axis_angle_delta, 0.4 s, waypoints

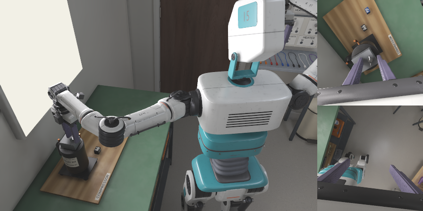R 305 -214 535, 0 0 -100, 0 -100 0, 128. L 103 715 243, 0 0 -100, -68 -73 0, 46. Base. Camera -724 406 1090, 76 -8 -64, -10 -99 0

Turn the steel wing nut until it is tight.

right position: 0.0 0.0 0.0
left position: 0.3 1.3 0.7; rotation: -0.01 -0.01 1.00 2.1
base: 0.0 0.0 0.0
